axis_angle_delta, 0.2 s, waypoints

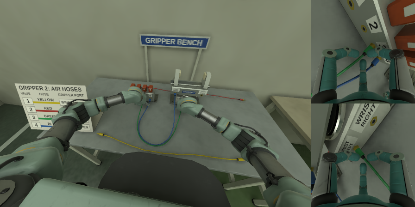R 656 -94 41, 67 5 -74, -73 -7 -68, 21, tips 0 -18 132, 16 10 132, -16 9 133. L 656 194 45, 60 -1 -80, 80 -1 60, 21, tips 0 18 133, 16 -9 133, -16 -9 133. Base. Camera 106 13 623, 68 10 -73, 15 -99 0

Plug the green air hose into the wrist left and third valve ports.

right position: 0.0 0.0 1.0; gripper: 2.2; thumb: 0.0 -0.2 0.0; index: 0.1 0.0 0.0; middle: 0.0 0.0 0.0
left position: 0.0 0.0 1.0; rotation: 0.00 0.97 0.22 0.7; gripper: 2.1; thumb: 0.0 0.1 0.0; index: 0.1 -0.1 0.0; middle: -0.1 0.0 0.0
base: 0.1 0.0 0.0
